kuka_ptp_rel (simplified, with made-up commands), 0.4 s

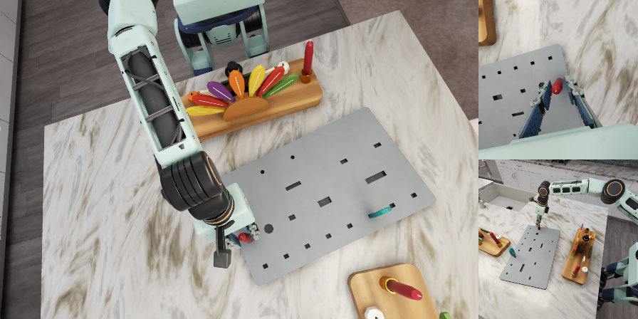R joints 20 70 51 45 -48 65 -1, 778 -16 94, 25 6 -97, 25 -97 0, 33. Torso joints 438. Camera 811 76 700, -33 -11 -94, 16 97 -17

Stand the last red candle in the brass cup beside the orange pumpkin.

PTP_REL {A1 0.03, A2 -0.02, A3 0.00, A4 0.13, A5 0.01, A6 -0.03, A7 0.08}
GRIP(15.9)
